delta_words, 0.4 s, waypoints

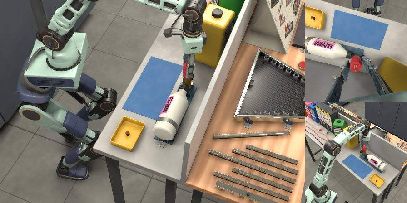R 124 1130 993, -1 100 -1, -12 1 99, 48. Base. Camera 1278, -1 80 60, 100 1 0

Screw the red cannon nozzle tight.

R right 1 near 1 ccw 48 tipleft 1 B500500500
